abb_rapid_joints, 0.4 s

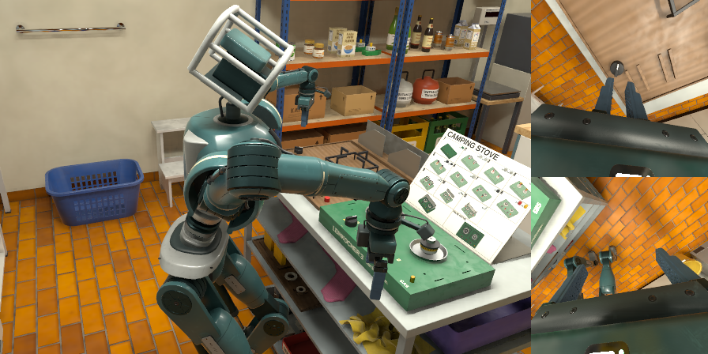R joints -23 130 23 115 -58 71 -144, 389 -304 1036, 0 0 -100, 0 -100 0, 110. L joints 65 102 -69 53 96 -90 -59, 196 773 970, 0 0 -100, -18 -98 0, 20. Torso joints 373. Base. Camera 233 -1126 1662, -9 89 -45, 99 12 4
T_ROB_R: MoveAbsJ [-22.8,130.4,23.4,115.4,-57.6,70.9,-143.8], vmax, fine, tool0;
T_ROB_R: g_MoveTo 110.0;
T_ROB_L: MoveAbsJ [64.6,102.0,-68.8,52.9,96.2,-90.2,-58.8], vmax, fine, tool0;
T_ROB_L: g_MoveTo 20.0;
Set_torso [373.3];
Set_base [0.0,0.0,0.0];

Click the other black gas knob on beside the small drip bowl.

T_ROB_L: MoveAbsJ [64.0,102.2,-79.5,52.4,103.3,-81.6,-60.2], vmax, fine, tool0;
Set_base [0.1,0.0,0.0];
